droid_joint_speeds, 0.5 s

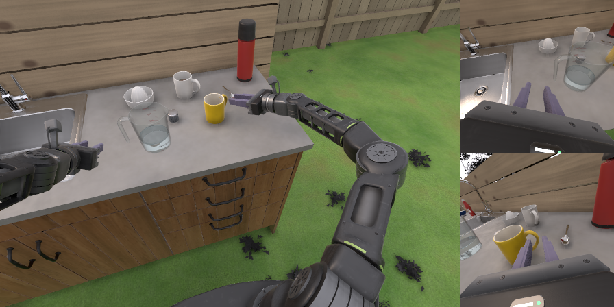R joints 53 62 59 70 5 28 95, 783 -271 74, 76 57 -30, 60 -80 0, 26. L joints 2 6 0 124 42 -6 98, 622 227 121, 81 -10 -58, -29 -92 -25, 32. Torso joints 534. Camera 48 -24 630, 63 -20 -75, -30 -96 0

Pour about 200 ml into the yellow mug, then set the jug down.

[0.00, 0.00, 0.00, 0.00, 0.00, 0.00, 0.00, 0.76, 0.55, 0.31, 0.83, 0.00, 0.02, -0.54, 0.29, 0.71, 0.002]
